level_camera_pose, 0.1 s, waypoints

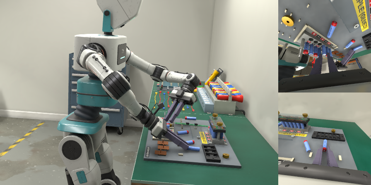R 233 518 1479, 84 54 -3, -7 6 -100, 17. L 177 459 1693, -48 71 -52, 74 0 -67, 21. Base. Camera 554, 1 19 98, 100 -5 0
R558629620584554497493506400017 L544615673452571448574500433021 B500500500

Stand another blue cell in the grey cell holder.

R557614621570571493468523408000 L551610677467586461563489423029
